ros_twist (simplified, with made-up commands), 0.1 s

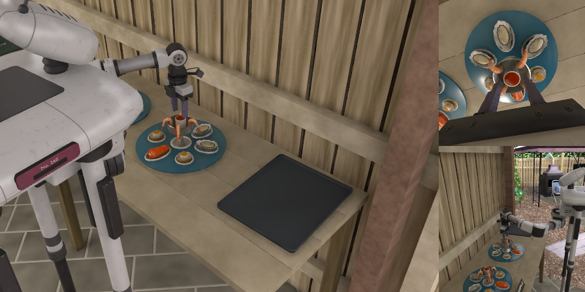R 701 135 157, 0 0 -100, -20 -98 0, 48. Base. Camera -340 -847 1051, 64 49 -60, 61 -79 0

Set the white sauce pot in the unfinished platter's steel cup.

twist: {linear: {x: -0.001, y: -0.002, z: 0.167}, angular: {x: 0.02, y: 0.04, z: 0.00}}
gripper: {position: 0.088}
cmd_vel: {linear: {x: 0.000, y: 0.000}, angular: {z: 0.00}}
